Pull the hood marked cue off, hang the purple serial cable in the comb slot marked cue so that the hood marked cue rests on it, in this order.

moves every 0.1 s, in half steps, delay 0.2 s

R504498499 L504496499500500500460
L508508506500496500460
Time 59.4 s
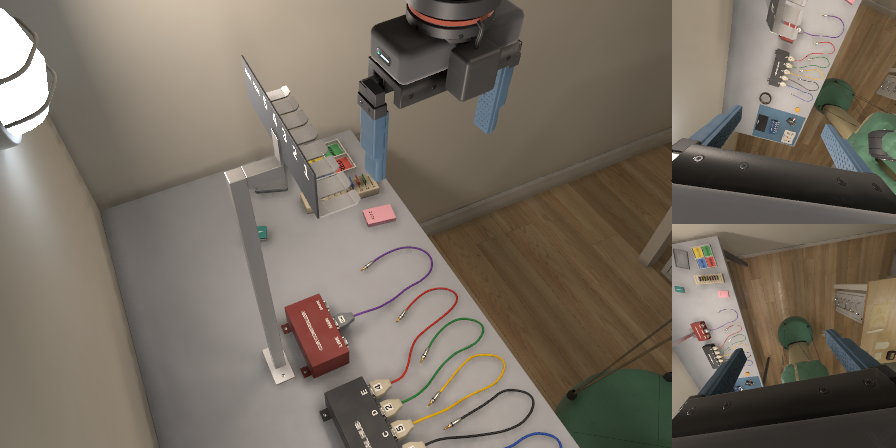C550 R629586525500600500587500549110e754553517 L515591348500600500587500549110e597555441

L514526517500488500460
L522550534500480500460
L528572547500470500469e500558578
R504498501 L530586557500466500500e500568586
L528592557500464500500e498576587
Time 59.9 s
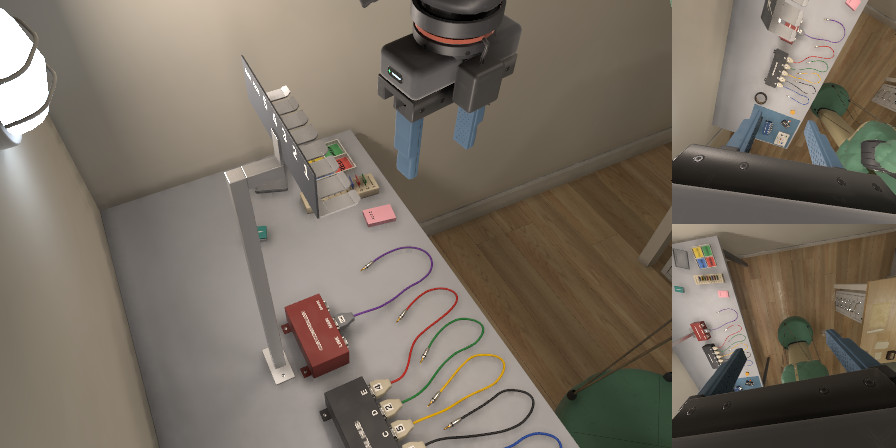C550 R629586525500600500587500549110e754553517 L519601355500600500580500560047e597562450

L525592554500464500500e495582583
L525596552500464500500e497586581
L520592549500466500500e497586575
L518596549500464500500e499592572
L515594548500464500500e500594568
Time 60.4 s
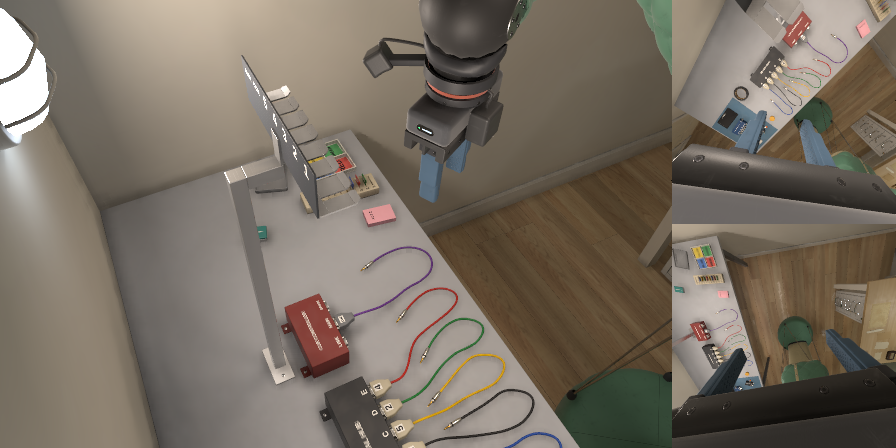C550 R629586525500600500587500549110e754553517 L524626369500600500556500583047e597581470

L514596548502466500500e499596564
L510600549502464500500e500598562
L507598546500464500500e505598556
L504596544500466500500e509598553
L502600543500466500500e507598548
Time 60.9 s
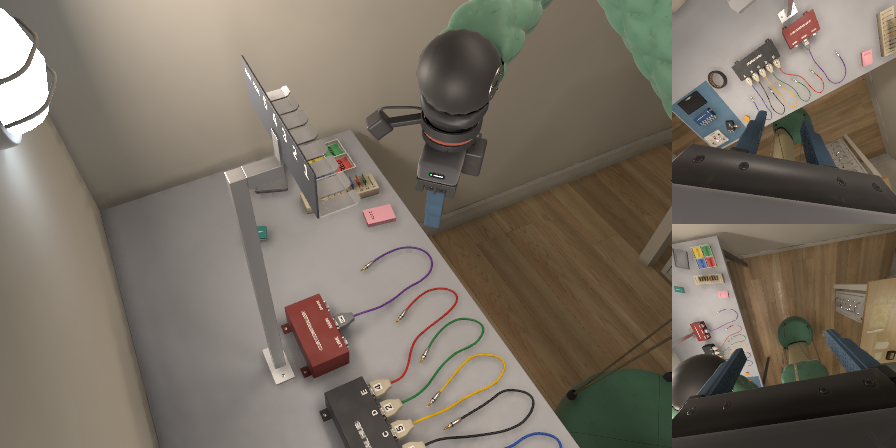C550 R629586526500600500587500549110e754553517 L526653382500600500527500596047e597603484

L498602542500464500500e509600545
L495600540500464502500e511596538
L493604539500464502500e512596534
L490600537500466502500
L486600534502466500500
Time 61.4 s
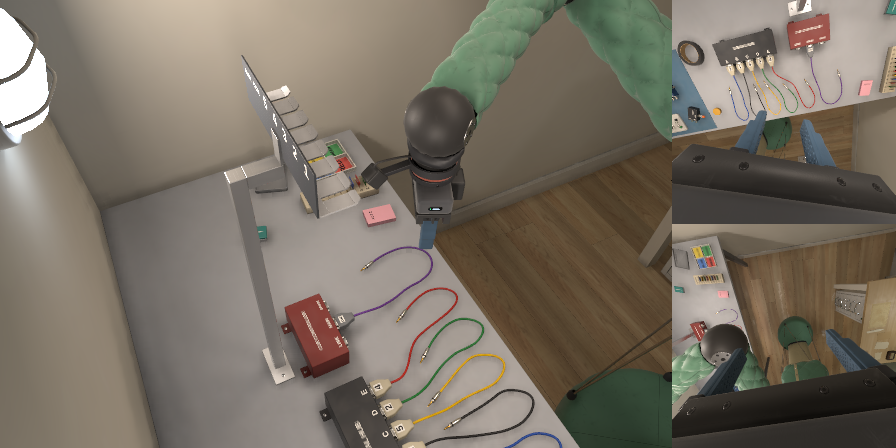C550 R629586525500600500587500549110e754553517 L525677392500600500498500600047e597622492

L483600533502464500500
L481600531500464502500
L478602530500466502500e512576516
L476600528500476500500
L472600527
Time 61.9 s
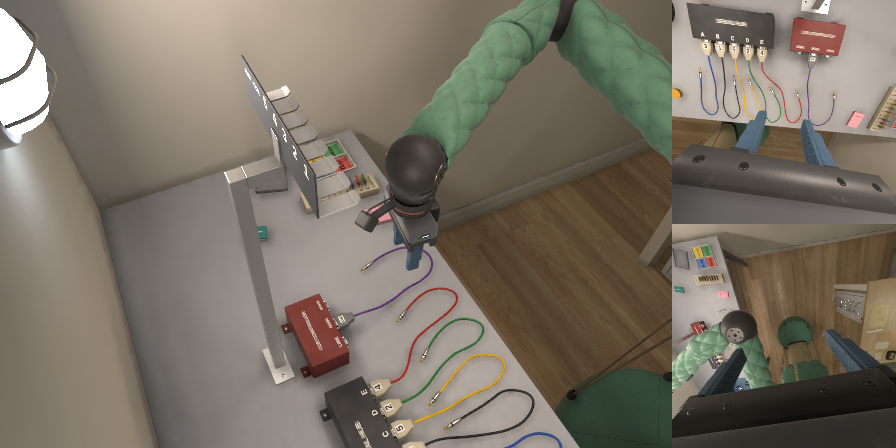C550 R629586525500600500587500549110e754553517 L520705401500600500467500594047e598644498

L469600524500498502500
L466598522
L464600521
L460600520
L457598517
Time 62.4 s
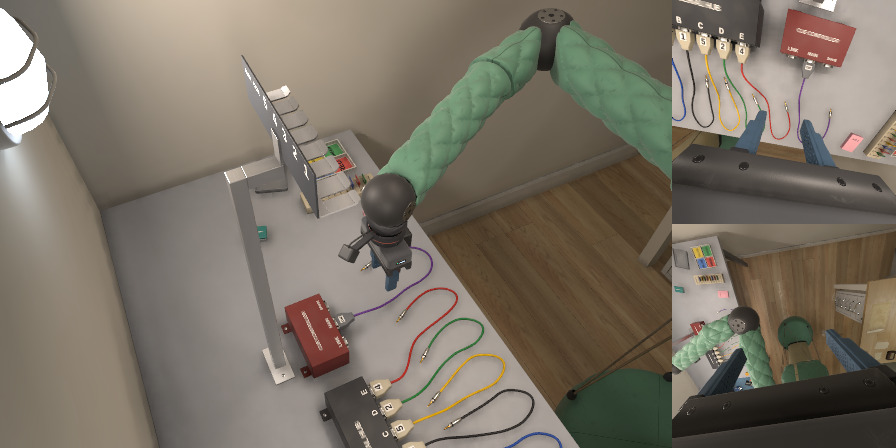C550 R629586525500600500587500549110e754553517 L511734409500600500459500591047e596664498

L454594515
L458586512
L465568508
L474546504
L482530502
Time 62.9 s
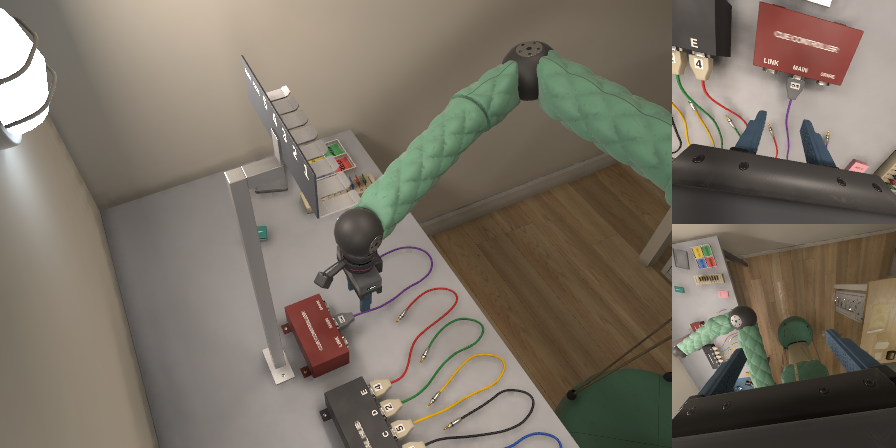C550 R629586525500600500587500549110e754553517 L499759413500600500459500591047e591678494

L490516502
hold
hold
hold
hold
hold
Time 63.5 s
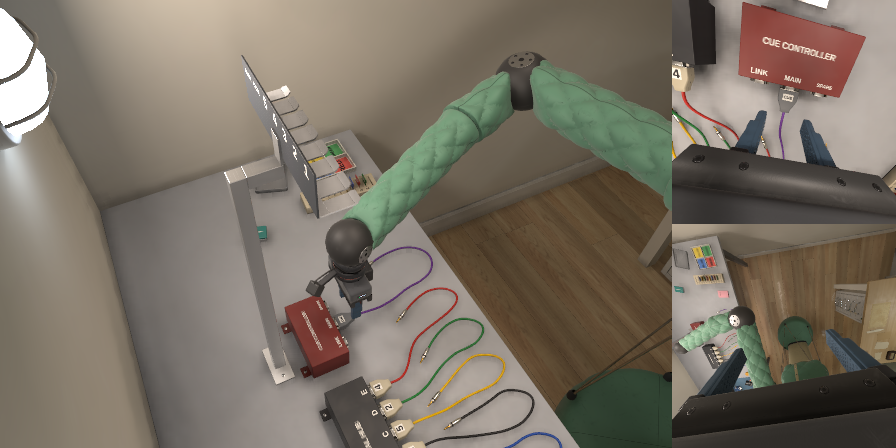C550 R629586525500600500587500549110e754553517 L496764413500600500459500591047e589680493

L503492497
hold
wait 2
L491530496
L482562494
L480578493
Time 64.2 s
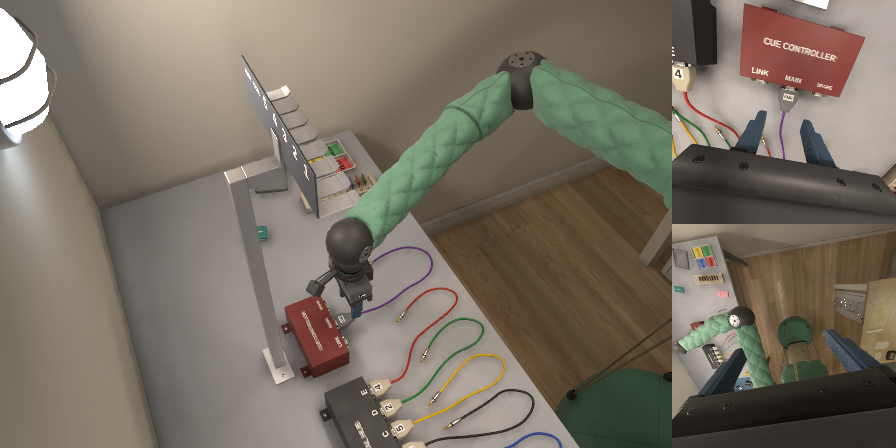C550 R629586525500600500587500549110e754553517 L496763413500600500459500591047e588681492

L482568494500498500500
L488550495
L495530495
R508496498 L500512498
hold
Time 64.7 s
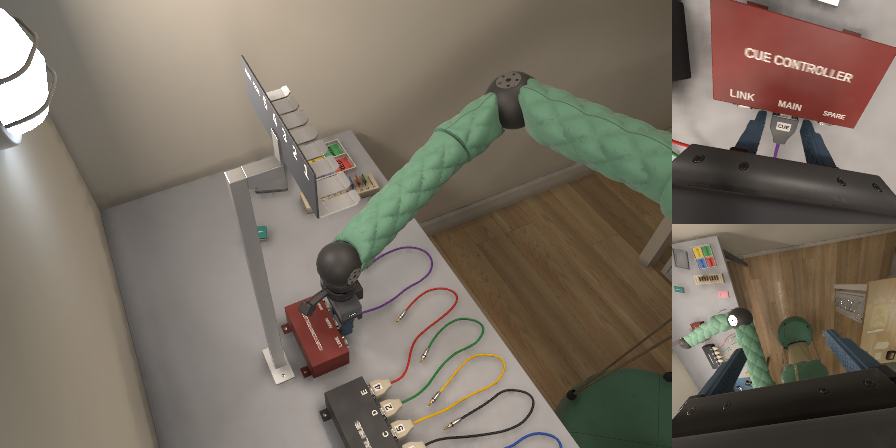C550 R628586525500600500587500549110e754553517 L492781412501600500459500591047e584690488

hold
L501496498500500500460
L501496498500500500460
L502496500500500500460
L502496500500500500490
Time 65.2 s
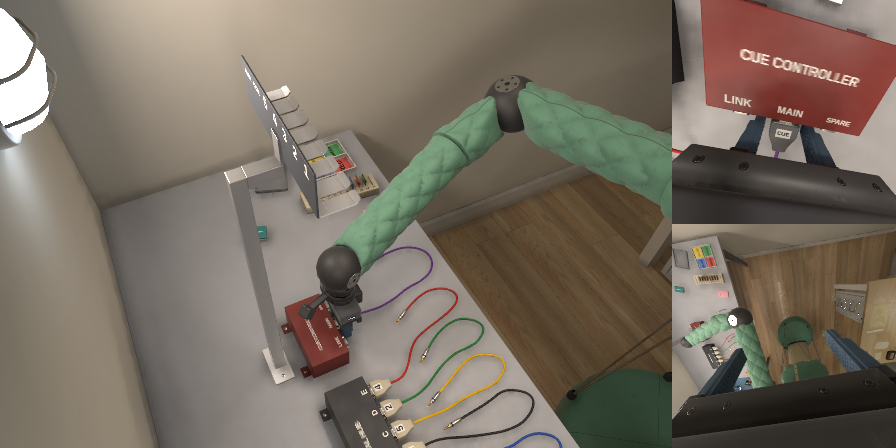C550 R629586525500600500587500549110e754553517 L491782411500600500459500591033e584691488

L502496500500500500490
L502496500500500500490
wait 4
L506496501
L509496504
L516496506
L523496509
L527496510
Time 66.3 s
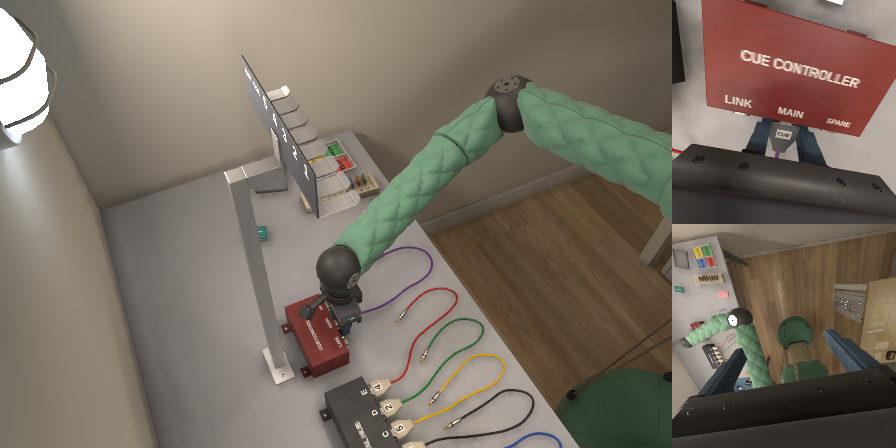C550 R628586525500600500587500549110e754553517 L491782411500600500458500591032e585691488

L525496510
L515496505
hold
hold
L500498498
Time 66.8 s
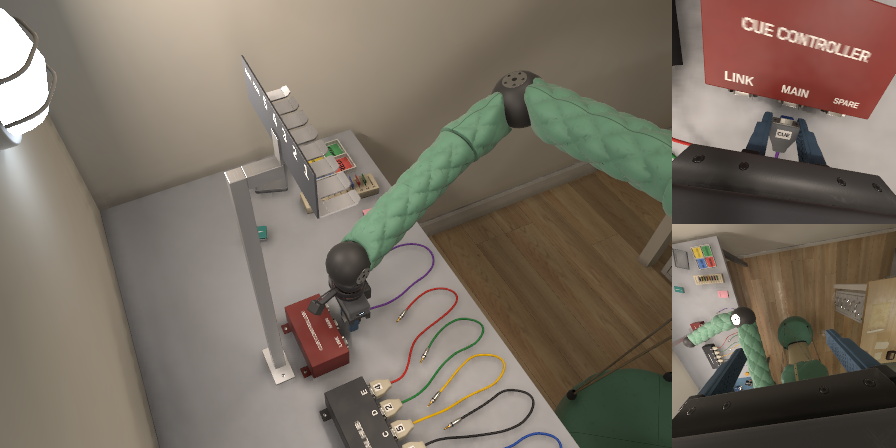C550 R629586526500600500587500549110e754553517 L496782414500600500459500591032e588690490

hold
hold
L504494501
L504494501
hold
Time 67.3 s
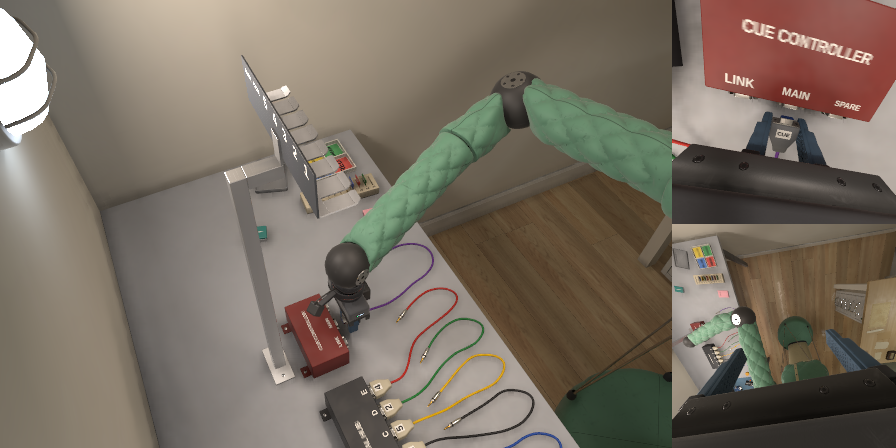C550 R629586525500600500587500549110e754553517 L496782413501600500459500591032e588690490

hold
hold
hold
Le496490501
Le482456500
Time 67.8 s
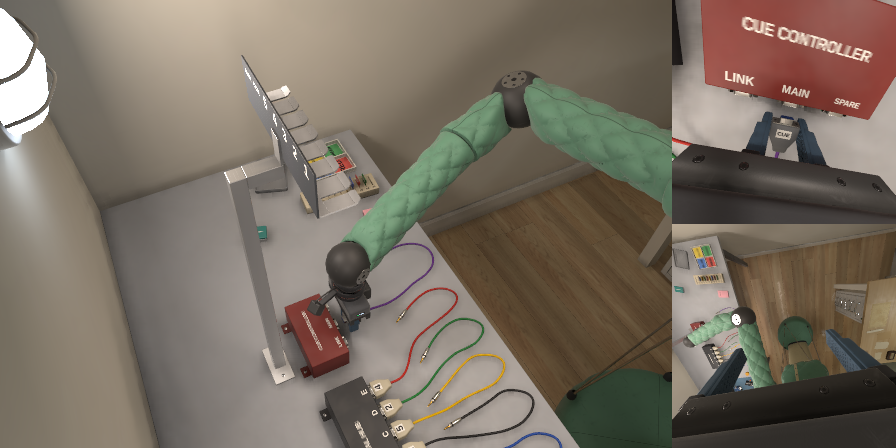C550 R629586525500600500587500549110e754553517 L496782414501600500459500591032e588690490

Le471430499
Le466424494
Le467426491
Le463428484
Le462428480
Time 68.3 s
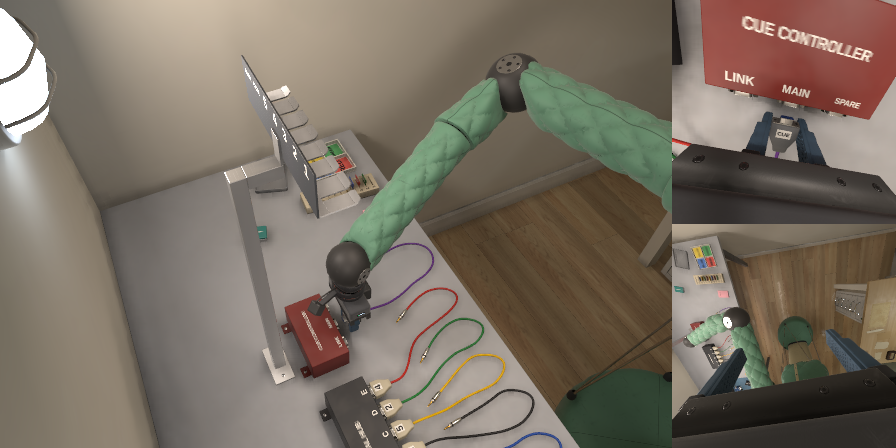C550 R629586525500600500587500549110e754553517 L496782414500600500459500591032e581673489

Le462430478
Le463436474
Re483510508 Le464436471
Le461436466
L502494500e460436462
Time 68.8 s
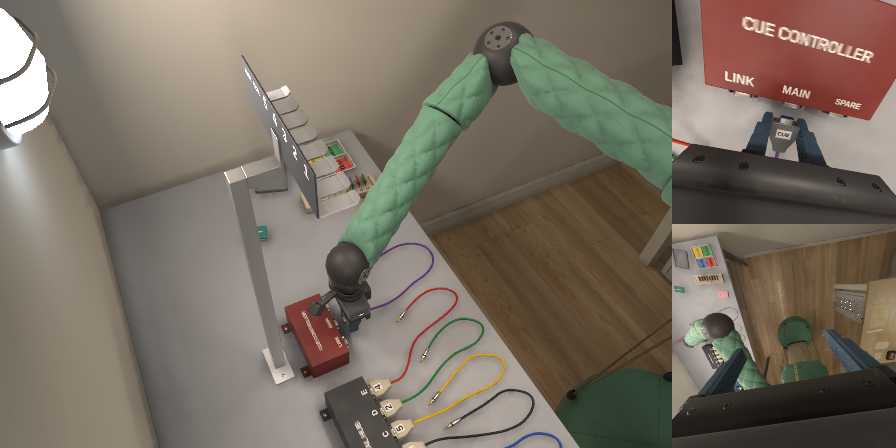C550 R629586525500600500587500549110e754554517 L496782414500600500459500591032e571653483

Le462442460
Le463444457
Le462446454
Le464452453
Le464458451
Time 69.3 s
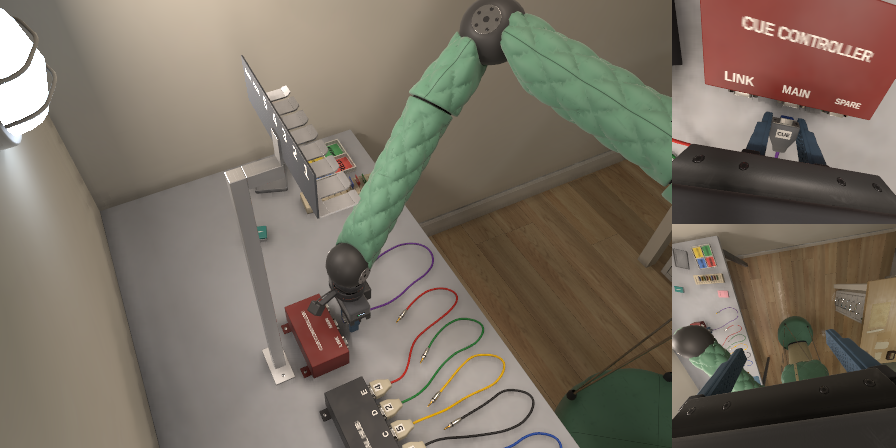C550 R629586525500600500587500549110e754553517 L496782414500600500459500591032e562638474

Le466460451
Le468464450
Le469468450
Le469472448
L504492499e475476455
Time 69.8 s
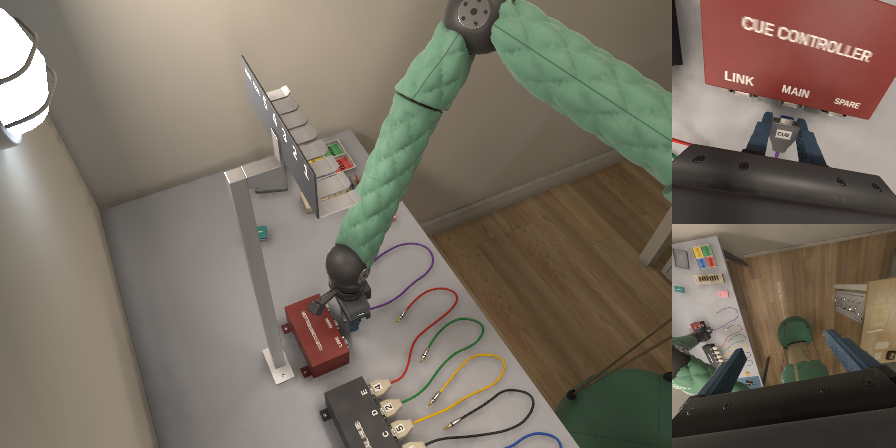C550 R629586525500600500587500549110e754553517 L496782414500600500459500591032e551621456

L507476502500500502500e495474479
L513452509499500506500e520466507
L516420515494500516500e551444531
L516396515488500528500e570420535
L512380516483500533500e579408529
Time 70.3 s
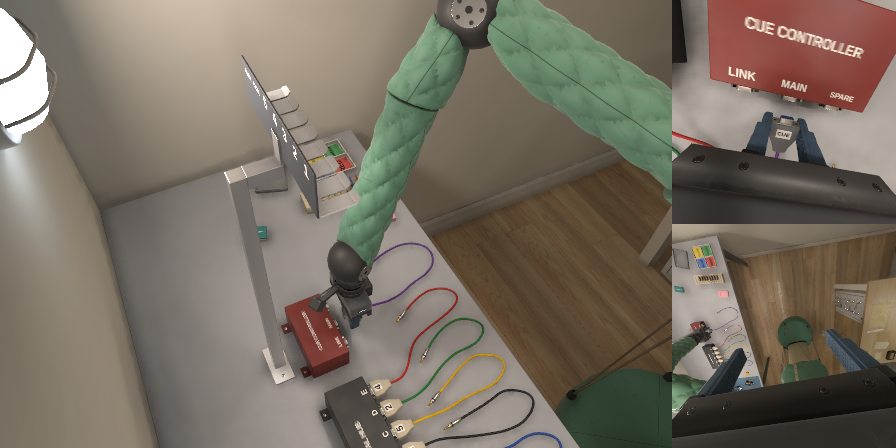C550 R629586525500600500587500549110e755553517 L497776415497600499459499591032e552607448

L507382513484500535500e575408513
L504398507487500530500e555420489
L504420499487500524500e521424440
L500424502489500521500e508430422
R499498496 L499412504490500527500e535440465
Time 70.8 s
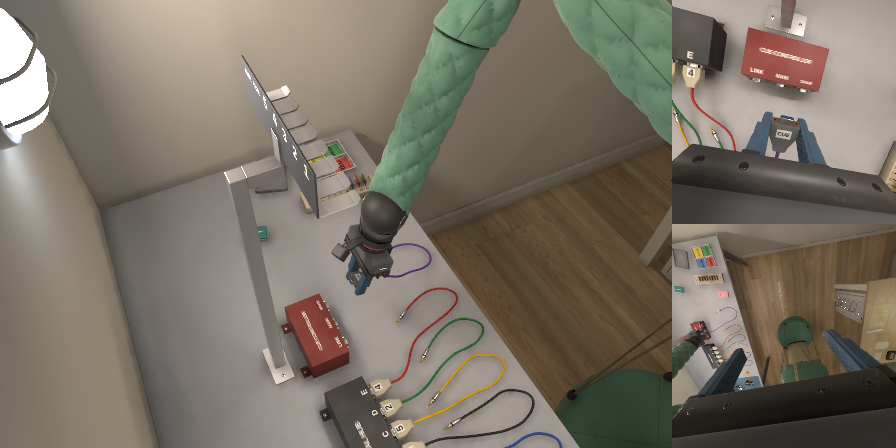C550 R629586525500600500587500549110e754553517 L499748419471595487459500591032e564578437

L502394508487500532500
L503378512484500535500
R512498507 L501376512484500535500
L496374509484500537500
L493374504484500535500
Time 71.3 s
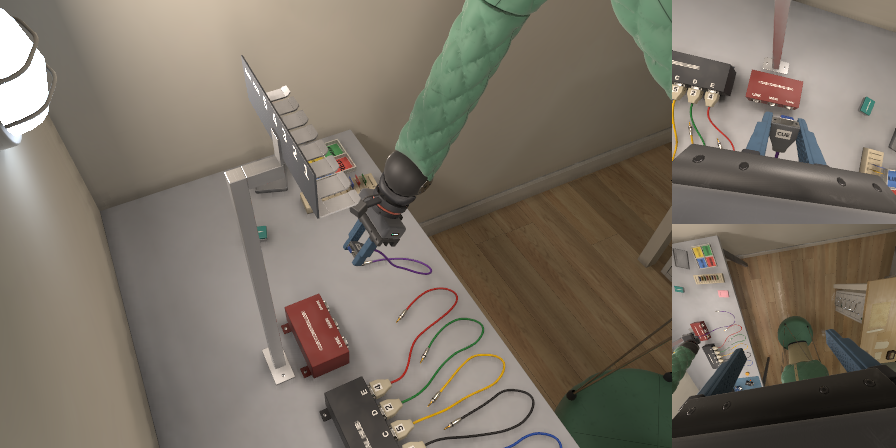C550 R629586525500600500587500549110e754553518 L498723421448582477459500591032e581560432

L490374502484500535500
L490376502484500535500e598486557
L491374506484498537500e591490552
R506498499 L491374506484498535500e586496551
L491370506484500537500
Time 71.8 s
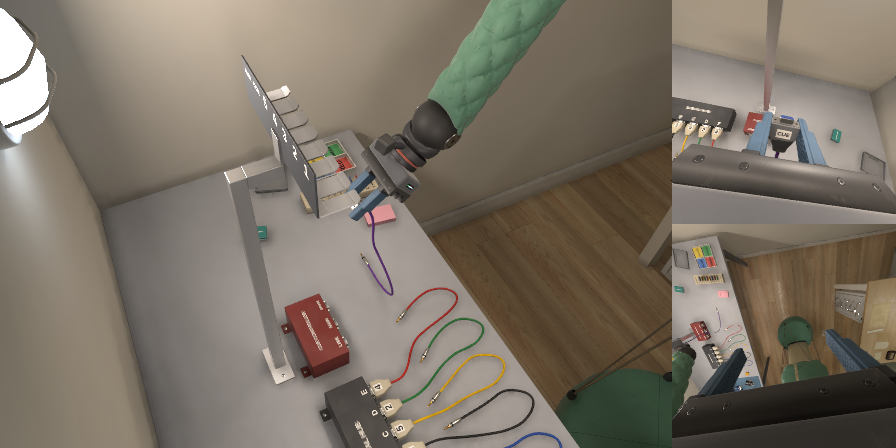C550 R629586525500600500587500549110e753553517 L495691423426558467460500591032e607551441

L489370505484500537500
L488372503484500535500e566510544
L485374499484500535500e556512538
L481376496486500534500e545512532
L478374495485500532500e538514528
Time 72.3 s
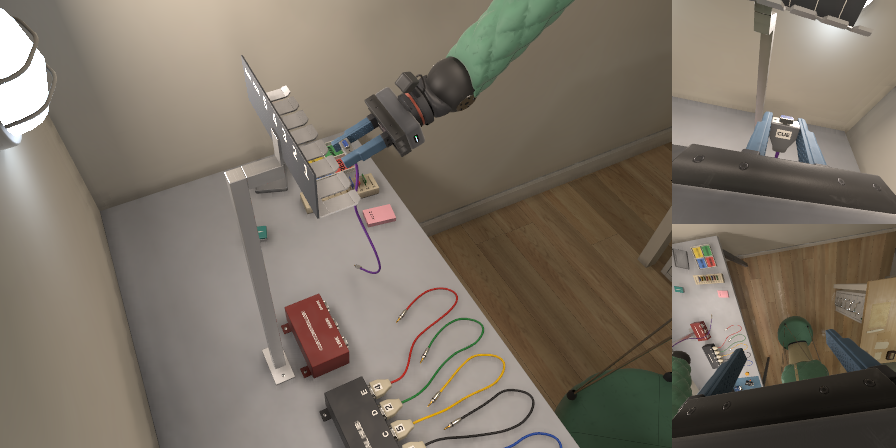C550 R629586526500600500587500549110e754553517 L492658425412528461459500591032e627549449

L478388495489500523500e526506514
L480412494e517498502
L484438492e505496497
L488458493e500498498
L494476493
